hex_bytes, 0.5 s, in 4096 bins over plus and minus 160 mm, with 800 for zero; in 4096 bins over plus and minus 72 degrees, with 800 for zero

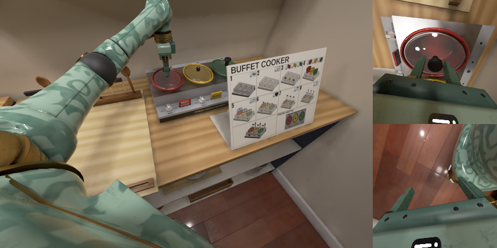R 277 901 -245, -13 97 -22, -87 0 49, 110. L -91 307 574, -1 100 -1, -20 0 98, 44. Base. Head 30 50. Camera 1309, 0 77 64, 100 0 0

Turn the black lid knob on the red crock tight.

8008008008008008000008048037D48007F8193972800800800800800
